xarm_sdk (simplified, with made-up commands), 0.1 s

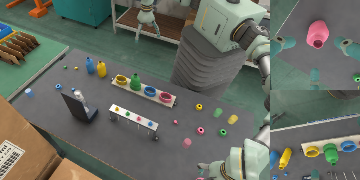R 416 -175 259, 0 0 -100, 0 100 0, 142, tips 0 -82 147, 71 41 147, -71 41 147. L 507 623 152, 0 0 -100, 38 -93 0, 73, tips 0 44 147, 39 -22 146, -39 -23 147. Base. Camera 828 626 861, -25 -57 -79, -92 39 1
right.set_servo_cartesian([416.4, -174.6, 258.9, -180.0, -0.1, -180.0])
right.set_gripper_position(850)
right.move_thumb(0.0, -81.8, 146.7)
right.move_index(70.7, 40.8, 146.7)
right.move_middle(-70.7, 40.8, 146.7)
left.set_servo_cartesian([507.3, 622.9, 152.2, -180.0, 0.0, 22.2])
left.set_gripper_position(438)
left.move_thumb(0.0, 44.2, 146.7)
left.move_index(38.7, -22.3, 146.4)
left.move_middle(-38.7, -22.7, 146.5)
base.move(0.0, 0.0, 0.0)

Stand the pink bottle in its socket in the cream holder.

right.set_servo_cartesian([416.6, -174.3, 258.8, -180.0, -0.1, -180.0])
left.set_servo_cartesian([510.3, 618.6, 128.2, -180.0, -0.1, 22.1])
left.set_gripper_position(310)
left.move_thumb(0.0, 32.2, 146.7)
left.move_index(28.7, -16.3, 146.4)
left.move_middle(-28.7, -16.7, 146.5)
